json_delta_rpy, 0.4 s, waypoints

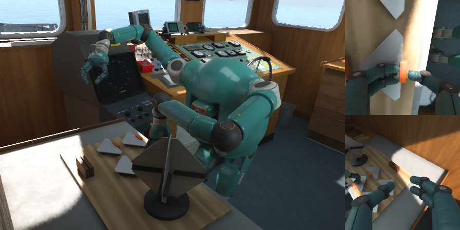R 496 -346 285, 61 48 -64, 62 -78 0, 30, tips 0 -24 146, 12 23 146, -12 23 146. L 390 -16 31, 0 -1 -100, -99 12 0, 14, tips 0 18 130, 12 -13 131, -12 -13 131. Base. Camera 1001 649 625, -65 -64 -41, -72 69 5

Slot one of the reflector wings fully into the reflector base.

{"right": {"thumb": {"thumb_x": 0.0, "thumb_y": 0.4, "thumb_z": -0.5}, "index": {"index_x": 0.0, "index_y": -0.5, "index_z": -0.1}, "middle": {"middle_x": 0.0, "middle_y": -0.5, "middle_z": 0.0}}, "left": {"position": {"x": -0.2, "y": 0.0, "z": 0.3}, "grip": 0.06, "thumb": {"thumb_x": 0.0, "thumb_y": -3.7, "thumb_z": -1.7}, "index": {"index_x": 0.0, "index_y": 5.0, "index_z": 0.0}, "middle": {"middle_x": 0.0, "middle_y": 5.0, "middle_z": 0.0}}}
